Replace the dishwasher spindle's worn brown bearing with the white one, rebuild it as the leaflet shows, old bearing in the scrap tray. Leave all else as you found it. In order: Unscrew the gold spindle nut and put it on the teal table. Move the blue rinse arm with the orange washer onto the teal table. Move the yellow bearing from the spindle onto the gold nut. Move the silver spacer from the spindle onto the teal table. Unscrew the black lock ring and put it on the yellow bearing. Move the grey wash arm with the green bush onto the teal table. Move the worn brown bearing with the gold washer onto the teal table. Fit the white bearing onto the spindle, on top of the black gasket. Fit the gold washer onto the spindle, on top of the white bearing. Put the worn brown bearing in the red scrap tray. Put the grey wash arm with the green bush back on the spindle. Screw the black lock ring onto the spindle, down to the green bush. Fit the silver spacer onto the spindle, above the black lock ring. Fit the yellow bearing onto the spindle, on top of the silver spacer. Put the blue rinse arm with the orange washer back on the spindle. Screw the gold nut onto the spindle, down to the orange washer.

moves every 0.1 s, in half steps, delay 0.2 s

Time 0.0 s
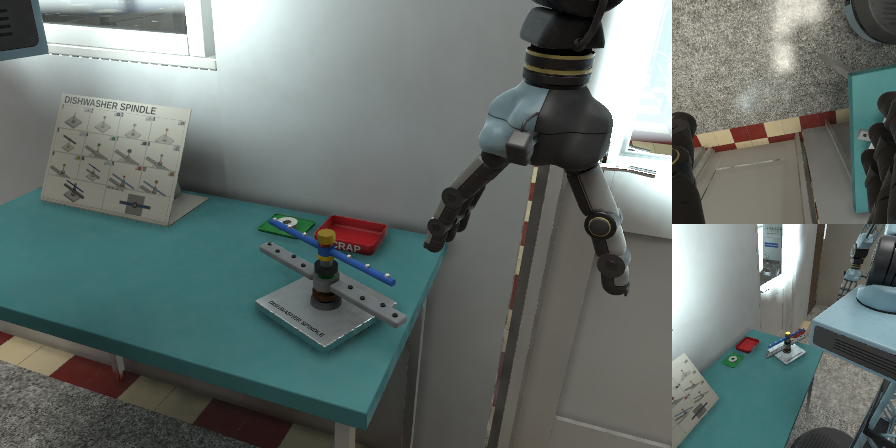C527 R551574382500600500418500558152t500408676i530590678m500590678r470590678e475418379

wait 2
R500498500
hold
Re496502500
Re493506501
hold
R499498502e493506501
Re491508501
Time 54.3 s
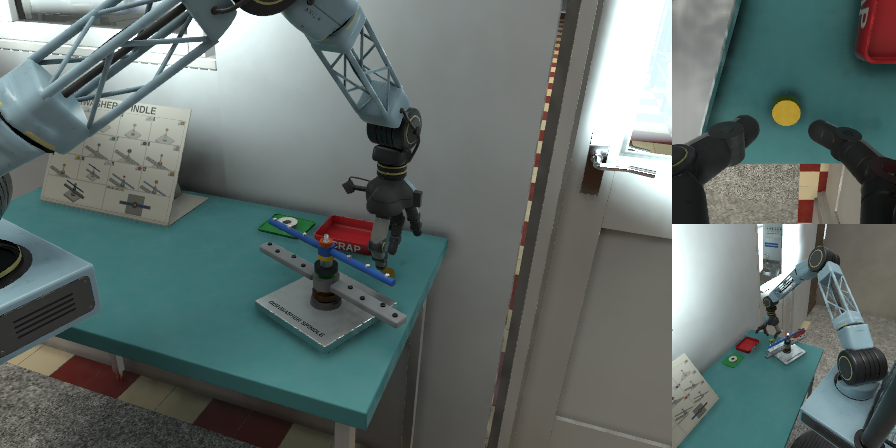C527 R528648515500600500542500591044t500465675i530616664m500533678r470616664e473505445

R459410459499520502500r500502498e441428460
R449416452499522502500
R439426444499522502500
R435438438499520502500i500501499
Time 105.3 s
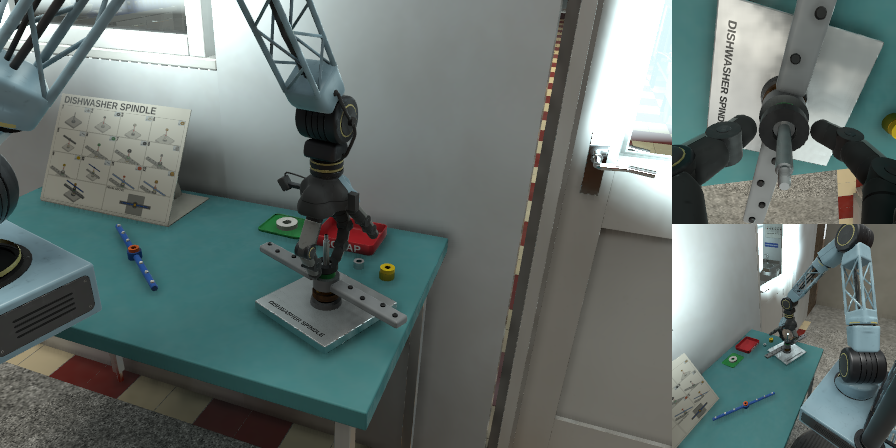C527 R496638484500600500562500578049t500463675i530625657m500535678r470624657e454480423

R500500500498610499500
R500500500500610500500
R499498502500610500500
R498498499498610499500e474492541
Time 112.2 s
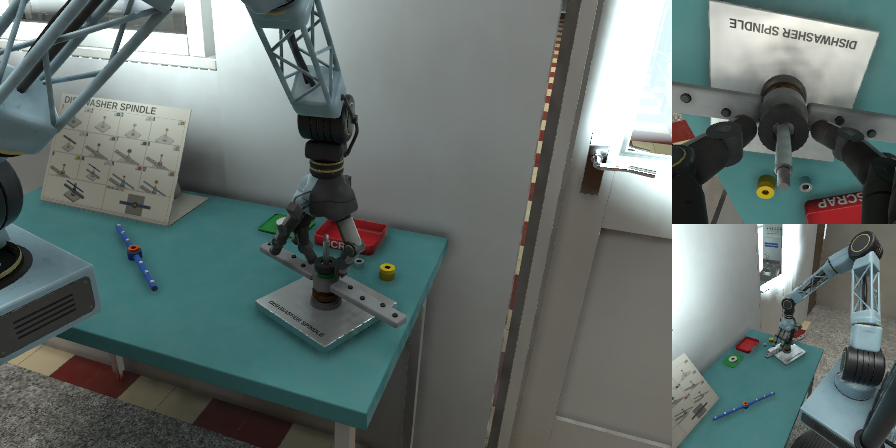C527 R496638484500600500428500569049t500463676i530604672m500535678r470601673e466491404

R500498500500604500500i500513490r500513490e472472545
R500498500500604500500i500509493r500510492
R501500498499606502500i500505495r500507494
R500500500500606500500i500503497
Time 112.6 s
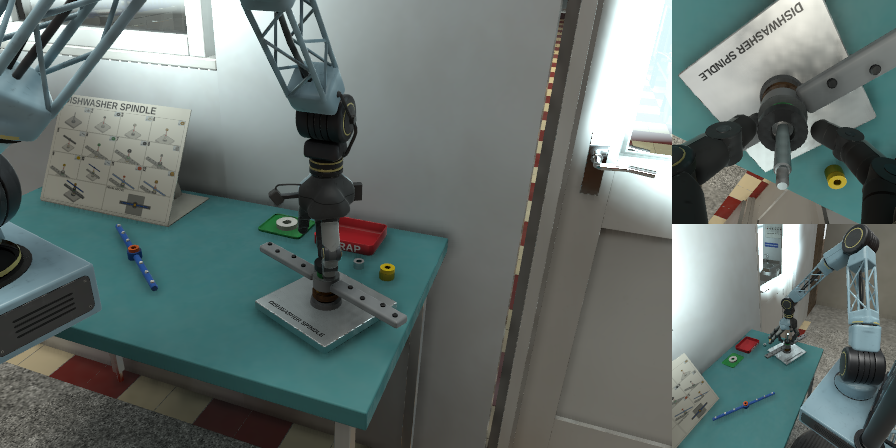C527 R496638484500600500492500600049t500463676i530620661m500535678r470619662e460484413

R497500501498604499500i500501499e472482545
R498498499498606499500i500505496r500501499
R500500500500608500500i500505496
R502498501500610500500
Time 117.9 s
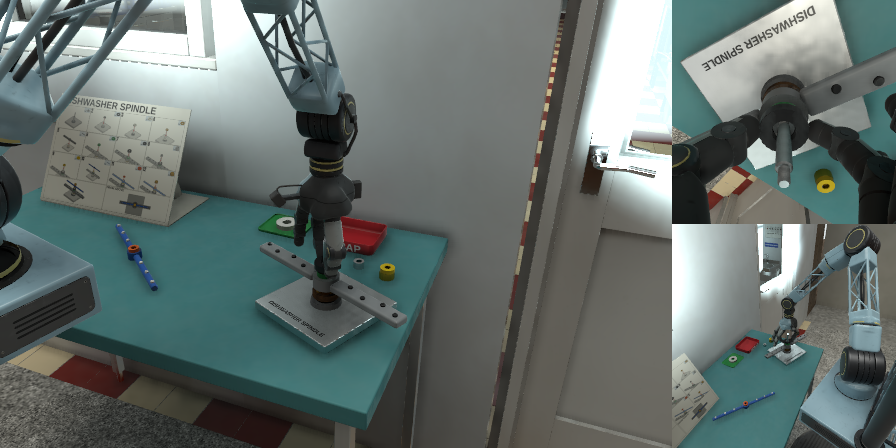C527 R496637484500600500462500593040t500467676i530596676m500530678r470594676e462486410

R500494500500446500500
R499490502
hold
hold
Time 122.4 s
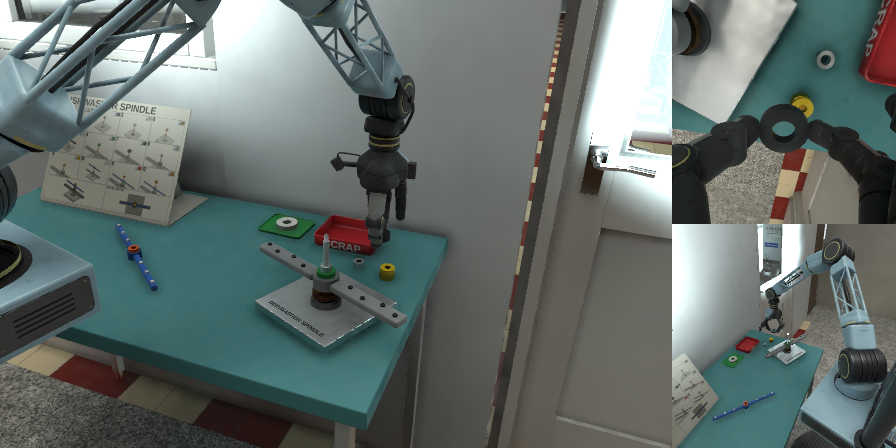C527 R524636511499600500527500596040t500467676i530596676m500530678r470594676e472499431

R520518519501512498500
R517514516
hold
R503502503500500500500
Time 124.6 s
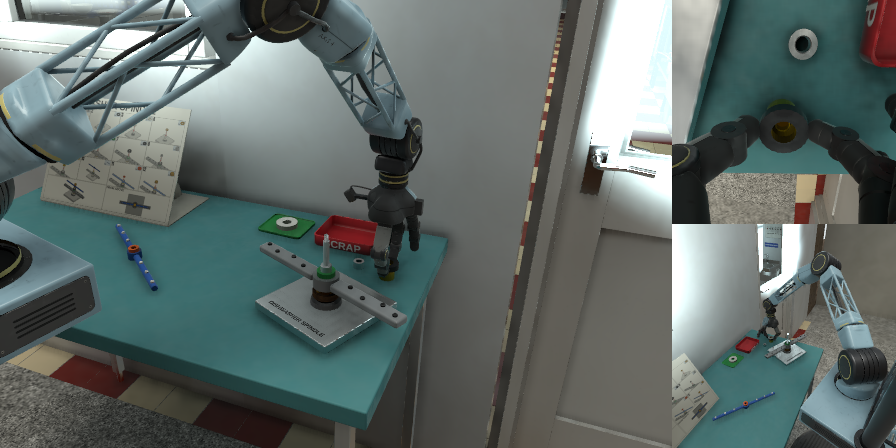C527 R529656516500600500540500592040t500467676i530596676m500530678r470594676e480513441

Rt500504499m500494499
Rt500499500i500501500m500500501
Ri500501500m500501500
Rt500499500
R500500500t500499500m500501499
R500490500t500497500i500503498m500503500r500504498
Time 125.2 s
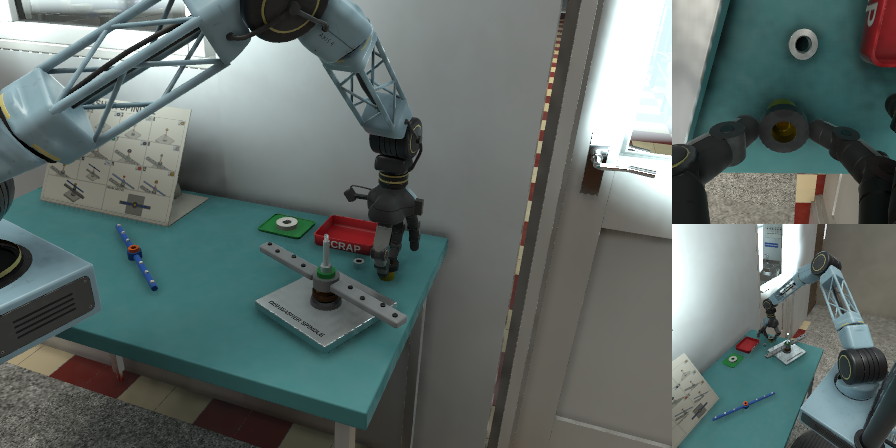C527 R529656516500600500540500592043t500466676i530596676m500532679r470594676e480513441

R500474500t500493500i500511494m500507500r500511495
R496448498500502500500t500490500i500517490m500509500r500520489
R492426492500506500500t500493500i500516490r500517490
R484408482500510500500i500516489m500504500r500515490e463438469
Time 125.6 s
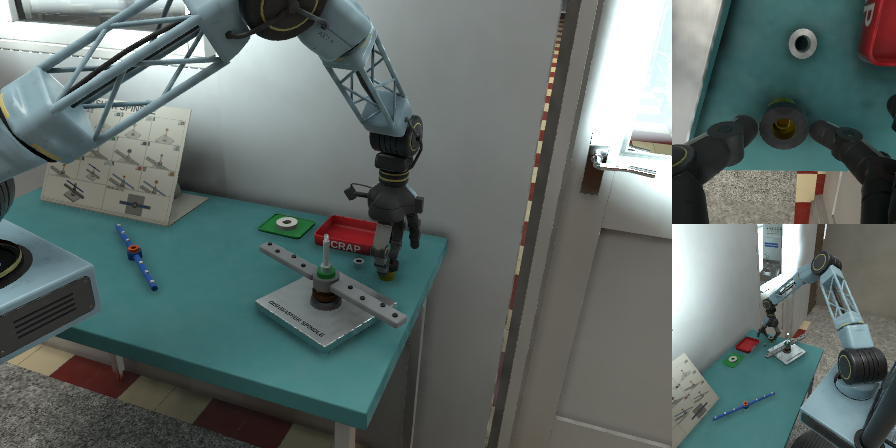C527 R529654516500600500540500592048t500463676i530599674m500535678r470598674e479512441

R471402470500514500500i500513490r500511492e453428462
R457406458500518500500i500510492r500509494e444420459
R449410452499522502500r500507495e435418459
R442420443499522502500e431420458
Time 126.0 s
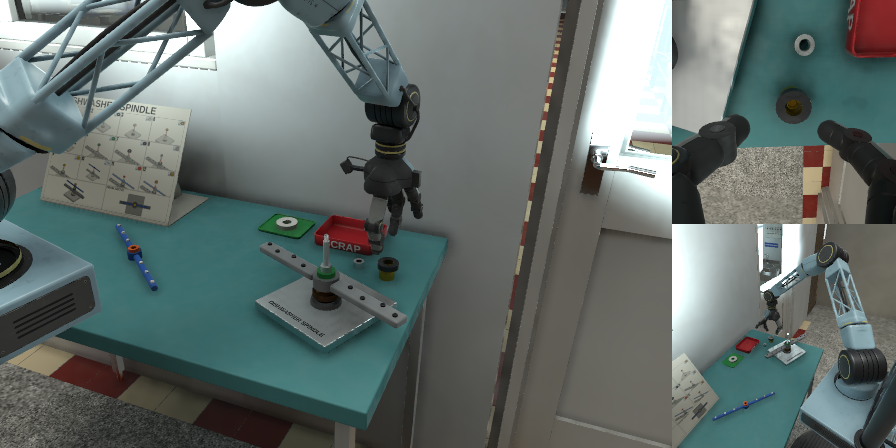C527 R526637513500600500545499589062t500457676i530619662m500541678r470618662e472500435

R437428438499522502500e427424458
R432438434499522502500
R429448433499522502500r500501498
R432466434498518504500
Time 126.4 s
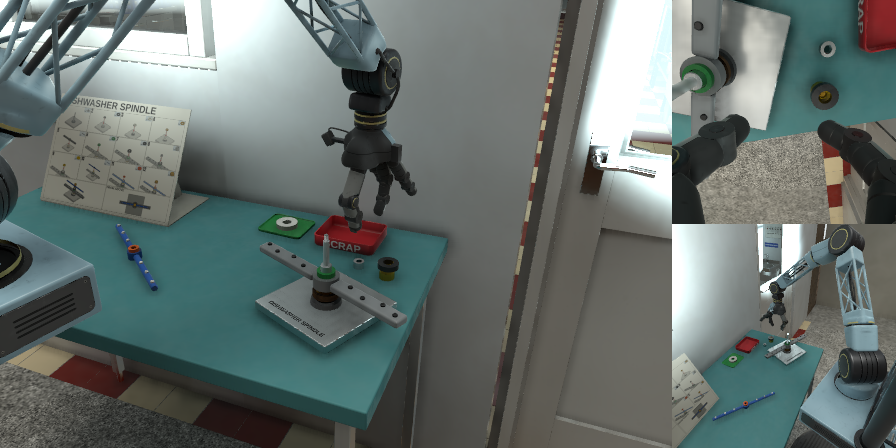C527 R514620502501600501558499581062t500457676i530624657m500542678r470623658e457483427

R437484438498514504500r500503497
R452510454498510504500
R468532469499506502500r500505496
R483560484499504502500r500505496e525516502
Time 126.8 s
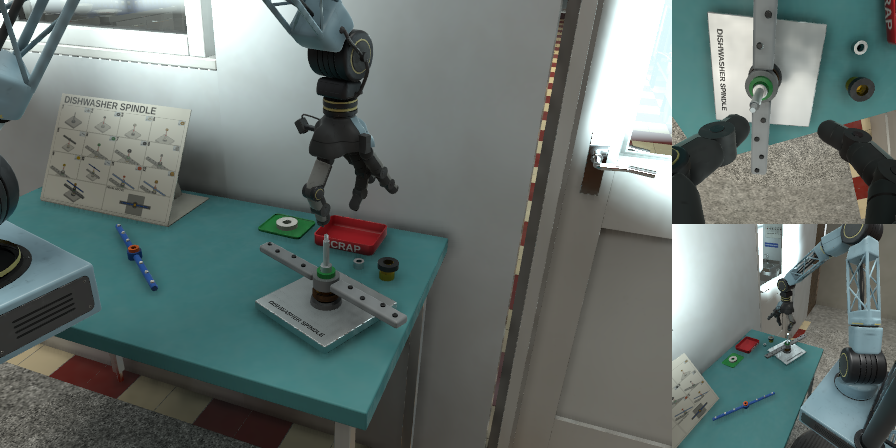C527 R501613489501600501568499573062t500457676i530624657m500542678r470620661e442471420

R492582492r500503497e547532512
R499598497r500500499e560542523
R500600500r500501499e559544530
R498590499r500503497e550542530
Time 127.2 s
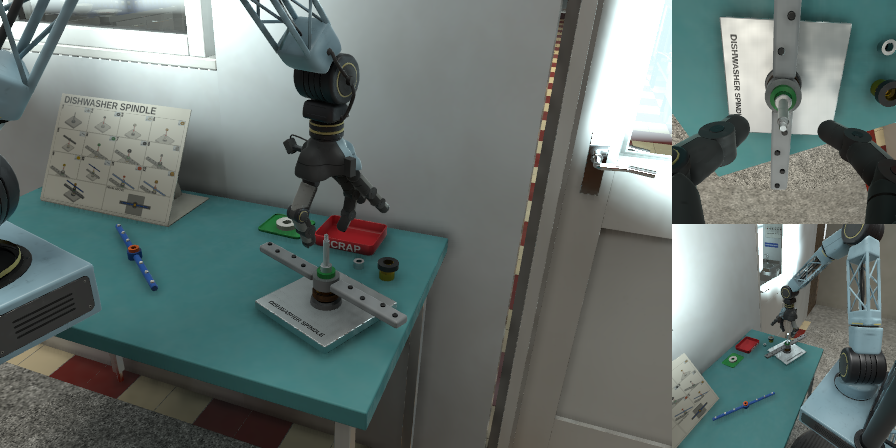C527 R496624484500600500571500571062t500457676i530624657m500542678r470625657e444473421

R498572499r500503497e539534525
R500550500r500503497e526524520
R500530500r500504497e516514513
R500514500e505506509
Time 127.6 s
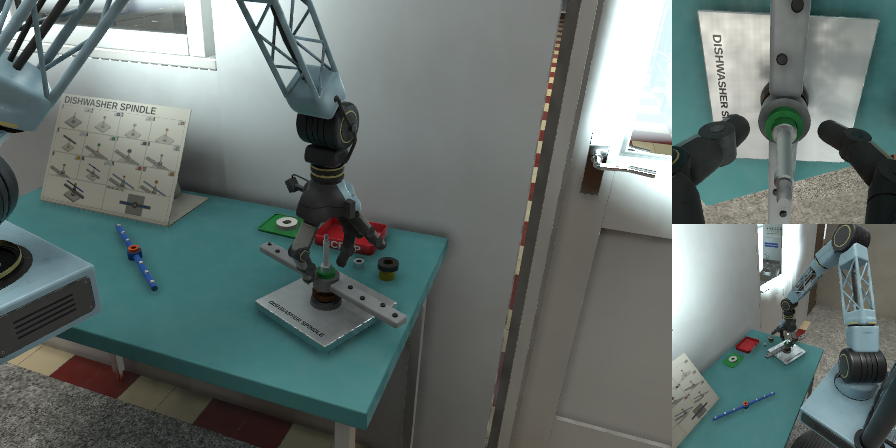C527 R496642484499600500571500571062t500457676i530624657m500542678r470622659e455481426

Rr500503497e500502504
Rr500501499
R500500500
hold
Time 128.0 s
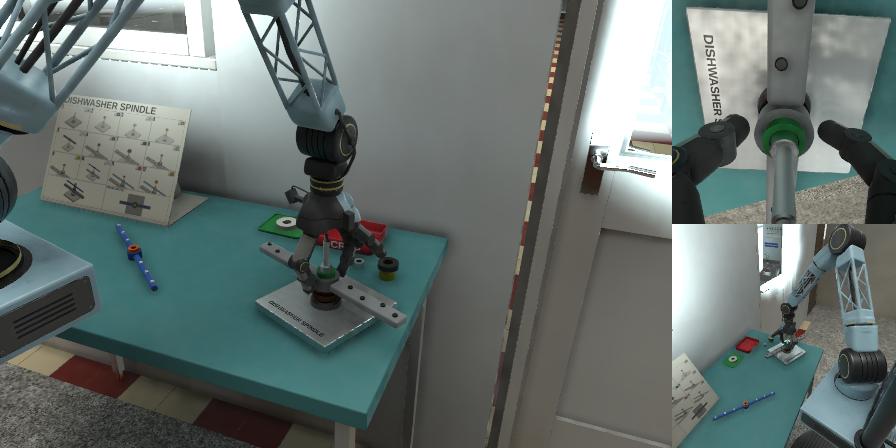C527 R496646484500600500571500571062t500457676i530624657m500542678r470625657e457483428

Rt500503500m500497500
Rt500505500m500495500
hold
Rt500505500m500495500
Rt500505500m500495500
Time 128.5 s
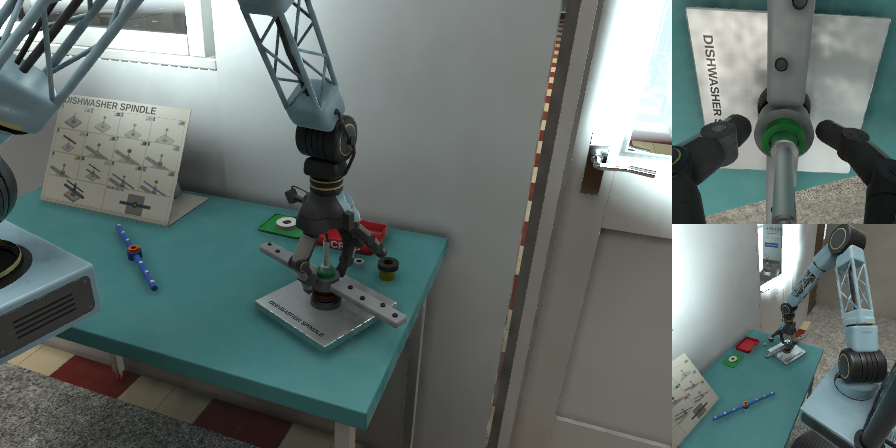C527 R496646484500600500571500571056t500459676i530624657m500539678r470625656e457483428

Rt500505500m500495500
Rt500501500m500499500
Rt500506499i500498502m500489498r500497503
R500496500t500513497i500493506m500478494r500493506
R500490500t500520494m500470489r500493506
R500478500i500492506m500471490r500493506
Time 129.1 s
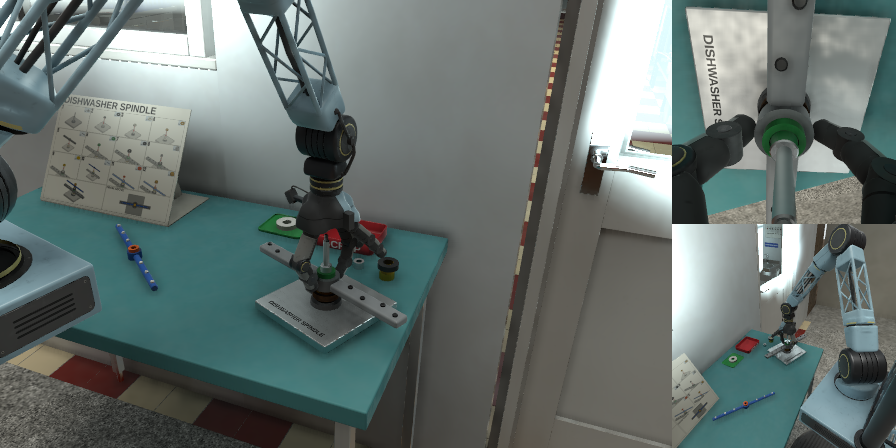C527 R496646484500600500571500571049t500463676i530624657m500535678r470625657e457483428

R500466500t500521494i500492506m500470490r500492506
R500450500i500492506r500492506
R500434500i500492505r500492506
R500426500i500492505r500492505
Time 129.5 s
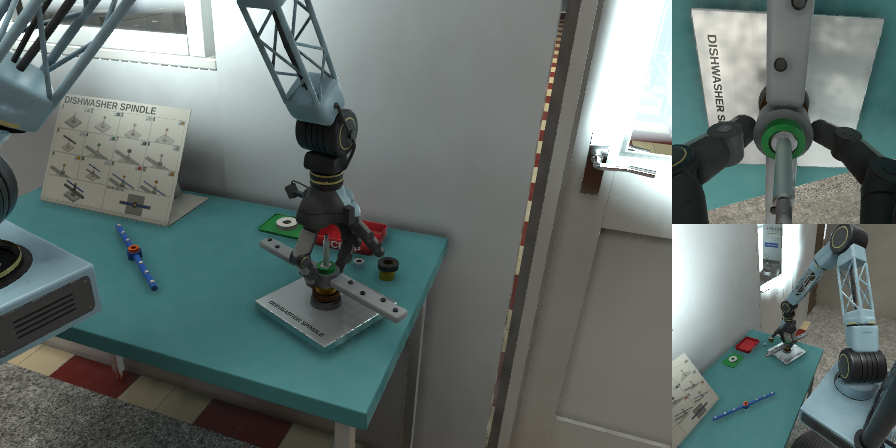C527 R496642484500600500571500571046t500464676i530615665m500533678r470617664e455481427

R500424500i500492505e459468474
R500428500i500492505r500497502e463472475
R500432500i500493504r500496502e463474480
R500444500e469480487
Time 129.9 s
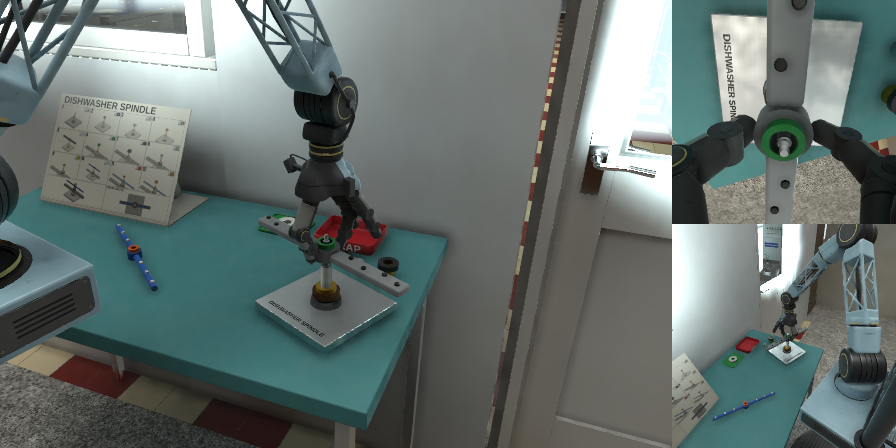C527 R496630484500600500571500571046t500464676i530607670m500533678r470607670e447475422

R500460500e478486491
R501478498i500498501r500497502
Rr500496502
hold
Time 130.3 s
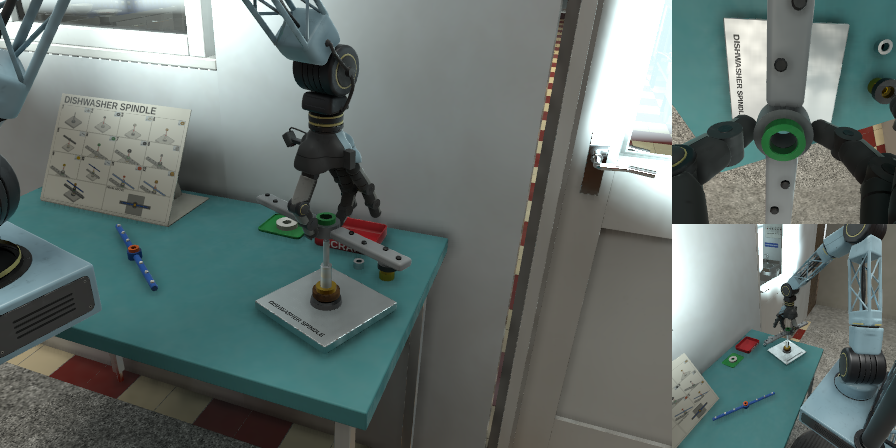C527 R496617484500600500571500571046t500464676i530599675m500533678r470602673e440470419

R499500502i500499500r500499500
Ri500499500r500499500
R497498501i500499500r500498500
R490492504i500498501r500497501
R478486510i500498501r500497501
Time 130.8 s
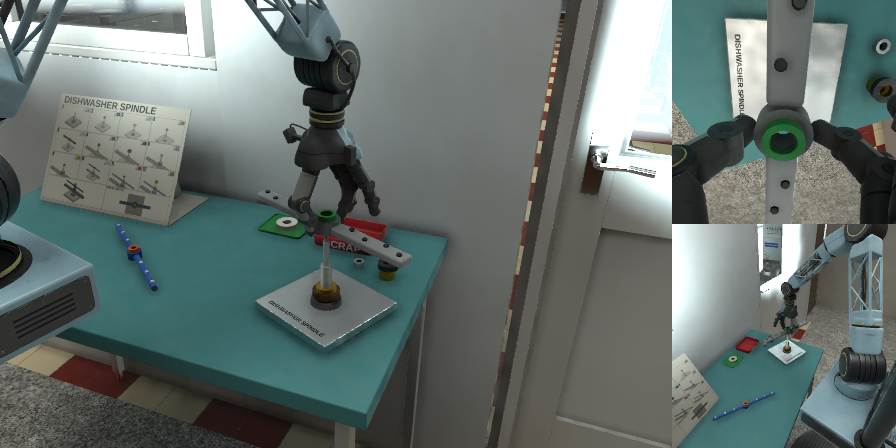C527 R496616484500600500571500571046t500464676i530597676m500533678r470599675e440470419

R454482522500506500500
R431486534500512500500
R410496542500516500500
R400510546500520500500
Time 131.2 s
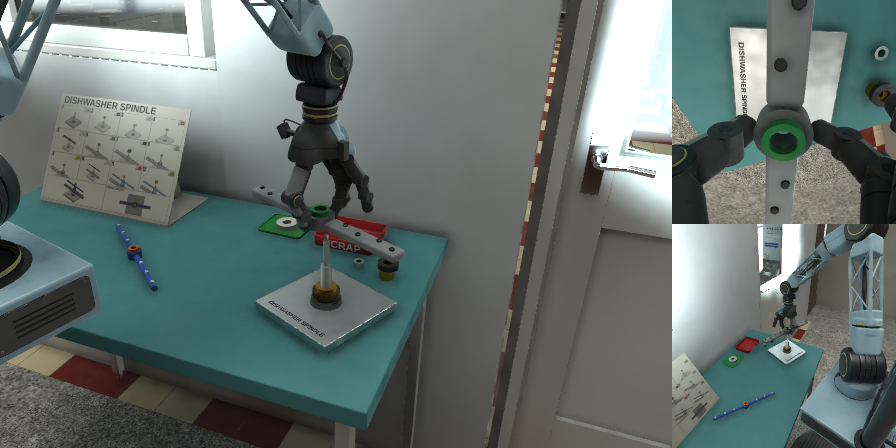C527 R492614486500600500572500570046t500464676i530595676m500533678r470595676e436468420

R397524547500524500500e471492538
R400534546499526502500e483498540
R402544545499526502500e493504547
R405552544500526500500
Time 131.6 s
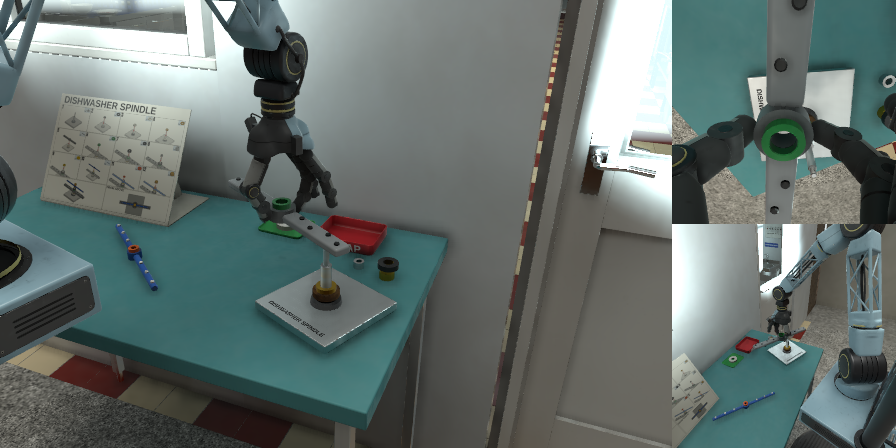C527 R472616496501600500581499559046t500464676i530595676m500533678r470595676e428464427

R411558540500526500500
R420560535502524501500e512518559
R429566533502522501500e516524564
R437568530502520501500e512528573
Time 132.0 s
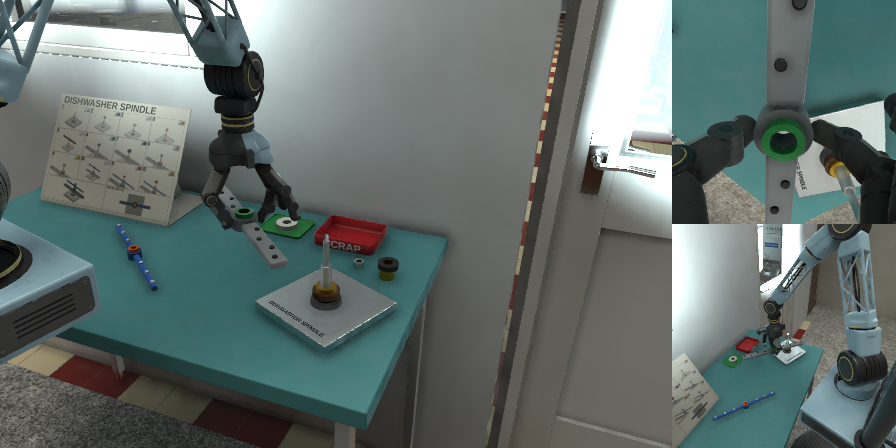C527 R455624503500600499589500545046t500464676i530595676m500533678r470595676e426466439

R443574526500518500500e507532581
R452582521500516500500
R465586516502512501500
R479580508
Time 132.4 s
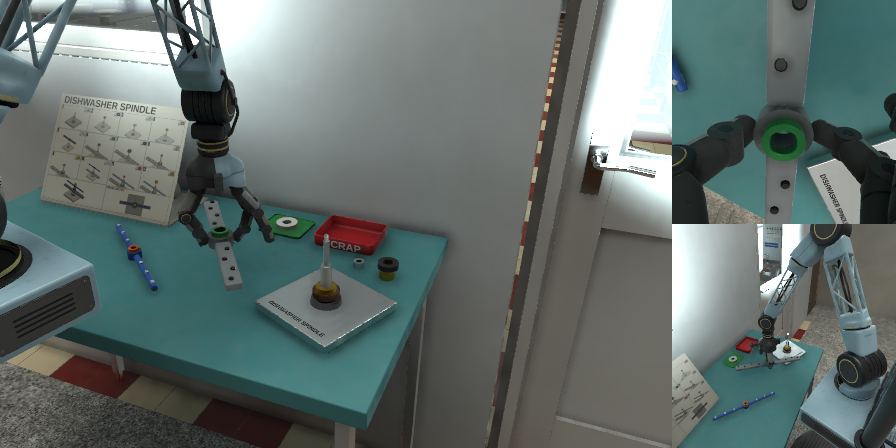C527 R440640511500600500596500529046t500464676i530595676m500533678r470595676e429471454

R492566503501502498500
R498546499
R500528500
R501512498
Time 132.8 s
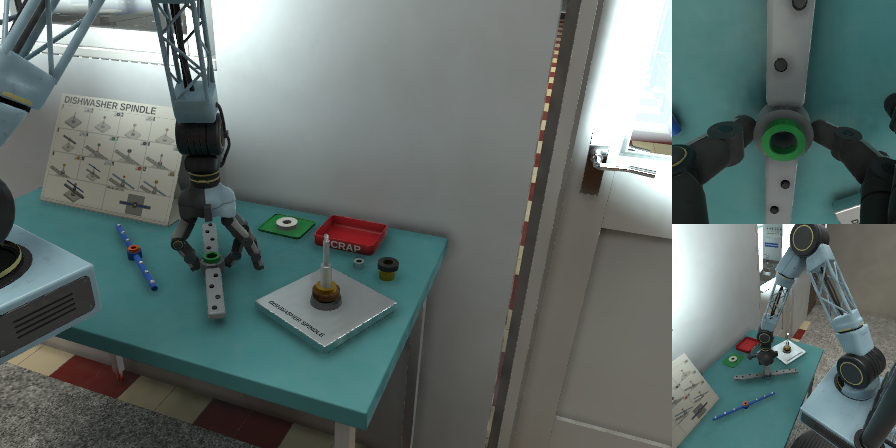C527 R435657513499600500597501523046t500464676i530595676m500533678r470595676e431480470

R500502500
hold
hold
Rt500519495m500473491
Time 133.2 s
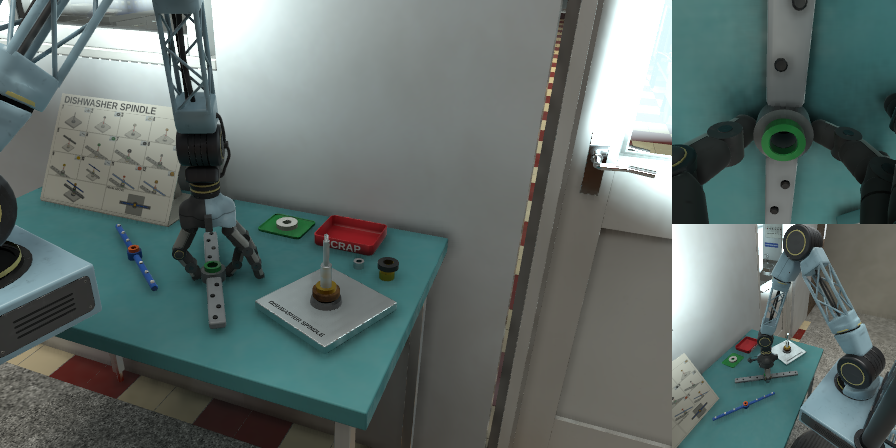C527 R435661513500600500597500523046t500464676i530595676m500533678r470595676e431483475

R500500500t500508498m500487497
Rt500499500m500500501
Rm500501500
Rt500499500
R500498500m500500499
R500488500501500498500t500499500m500501500
R500472500t500494500i500505497m500506500r500505497
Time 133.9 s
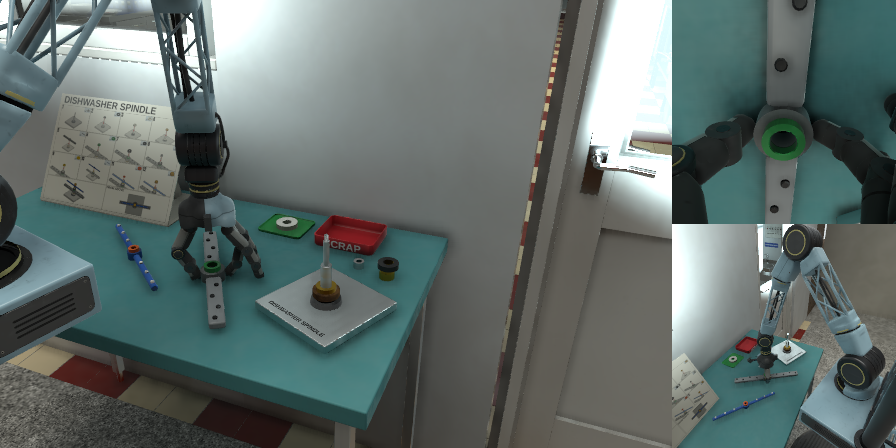C527 R435661513500600500597500524050t500462676i530595676m500535679r470595676e430483475

R501446498t500491500i500517491m500509500r500516492
R505424498t500493500i500523486m500507500r500517491e495456426
R519408491496494498500t500497500r500520487e492452412
R535404484490488498500i500512491m500501500r500515489e489456413
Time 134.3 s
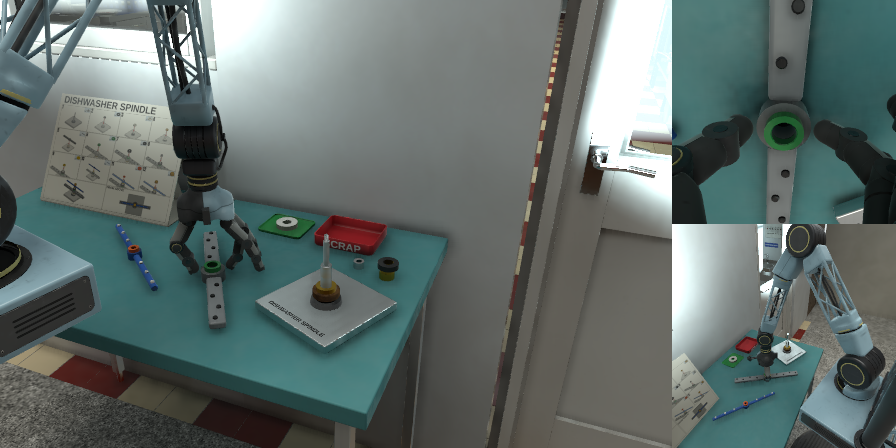C527 R435655513501600500597499523058t500458676i530600674m500539678r470600673e428479470

R554408475486482496500i500509493r500512491e488464421
R569416471485480496500r500507494
R580426465483476495500i500504496
R586434463481474494500
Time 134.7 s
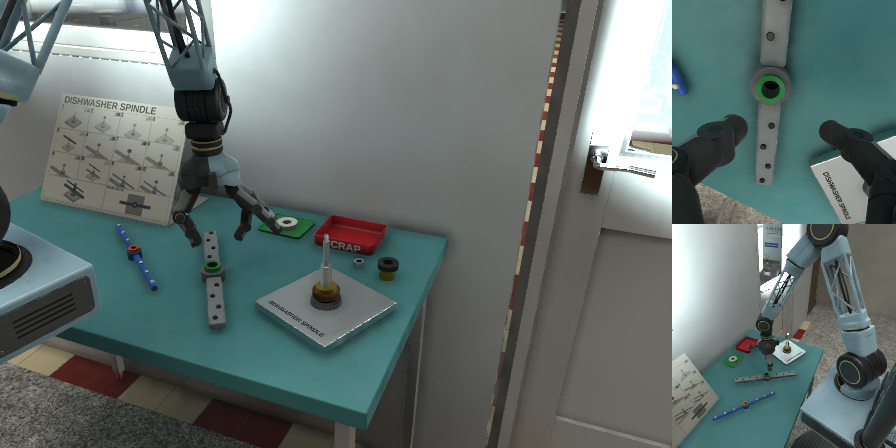C527 R441637510504600496595498530065t500455676i530620661m500543678r470622660e425469453

R592440459482474492500
R594446458482474490500
R597454457483474488500
R599460456483474488500e505498483
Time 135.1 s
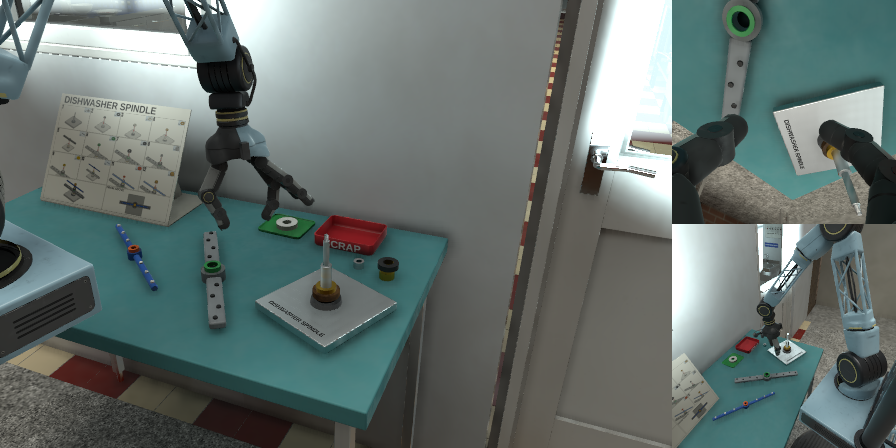C527 R458622502510599486588498547065t500455676i530624657m500543678r470624657e423465444

R602470454484476487500e511500485
R601480452486478487500e515504489
R590496458489482489500e521508496
R576512465492486492500
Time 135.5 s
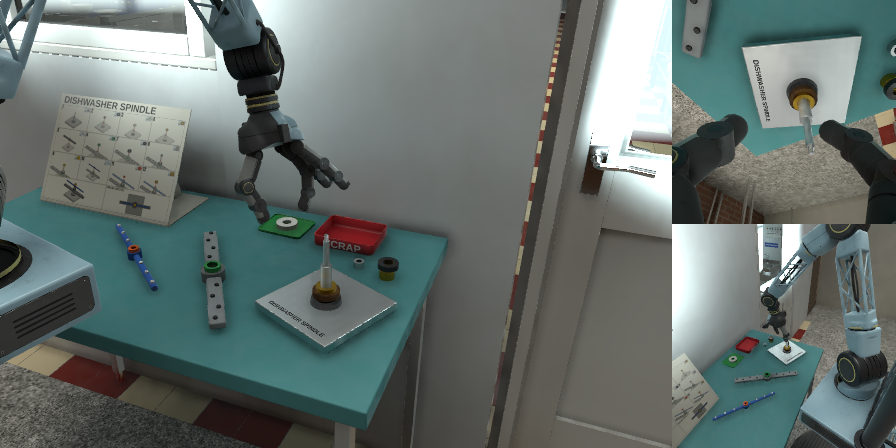C527 R478614493520596478579498562065t500455676i530624657m500543678r470624657e423464439

R551534476496492494500
R530554487
R510576496
R503596499499498497500
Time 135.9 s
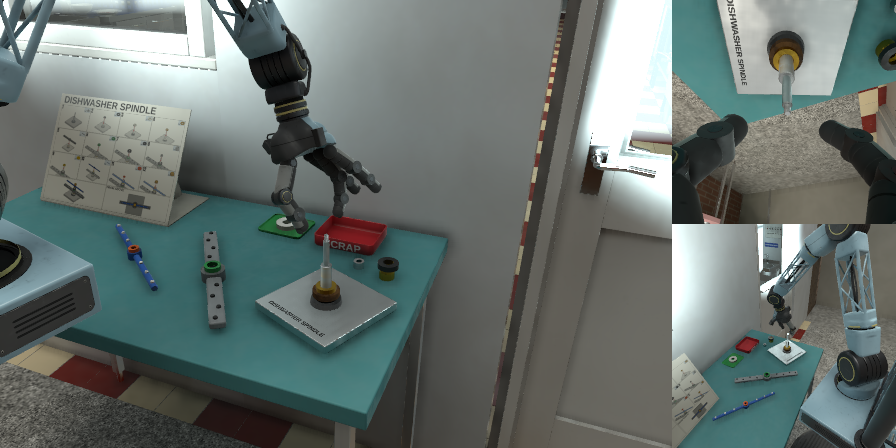C527 R494616486527593476572497569065t500455676i530624657m500543678r470624657e429466439

R500608500e559550551
R498610499e558556553
R498596499e549552549
R497578501e536542544
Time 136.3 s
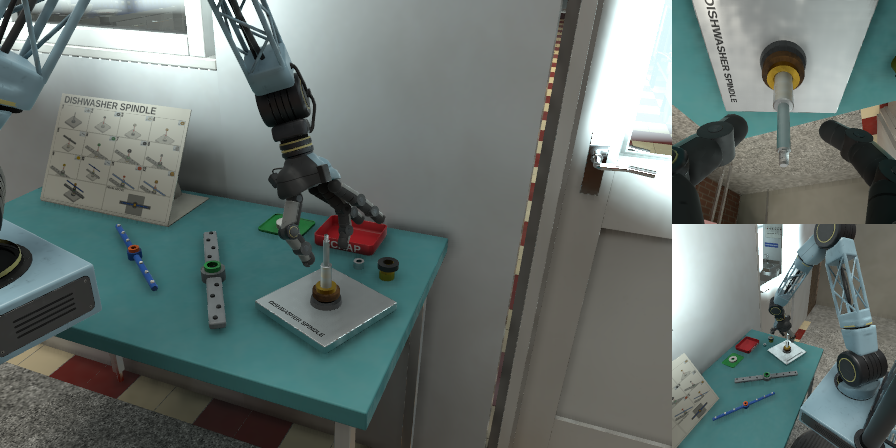C527 R495631485528593475572497570065t500455676i530624657m500543678r470624657e439475448

R497554501503500499500
R498536499
R498516499
hold
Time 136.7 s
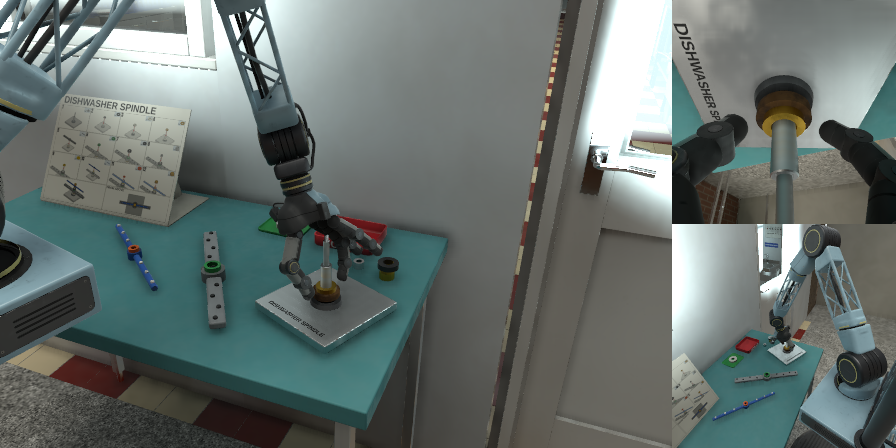C527 R495650485528593475572497570065t500455676i530624657m500543678r470624657e447484456

hold
hold
hold
Rt500503500m500496500
